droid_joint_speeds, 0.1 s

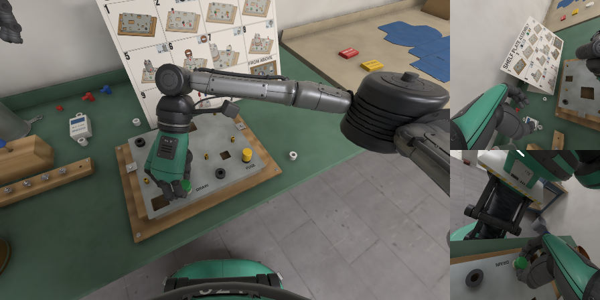R joints 84 11 -87 89 113 -88 -86, 325 83 76, 0 -1 -100, -96 28 -1, 22, tips 14 27 124, 24 64 126, 7 64 125, -10 40 66, -21 39 59. L joints 97 85 -55 116 97 -85 13, 436 324 338, -2 2 -100, -94 34 2, 35, tips 15 -22 125, 24 -72 126, 7 -72 126, -10 -41 66, -21 -39 60. Torso joints 232. Base. Head -2 47. Camera 138 -3 472, 58 -2 -82, -4 -100 1

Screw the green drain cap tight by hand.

[0.04, 0.70, -0.11, 0.85, -0.42, 1.25, 1.77, 0.95, 0.005, 0.046, -0.016, -0.006, -0.024, -0.007, -0.001, -0.023, -0.013, 0.000, 0.000, 0.000, 0.000, 0.000, 0.000, 0.00, 0.01, 0.00, 0.01, 0.00, 0.00, 0.00, 0.64, 0.000, 0.000, 0.000, 0.000, 0.000, 0.000, 0.000, 0.000, 0.000, 0.000, 0.000, 0.000, 0.000, 0.000, 0.000, 0.001, 0.000, 0.000, 0.00, 0.00, 0.00]
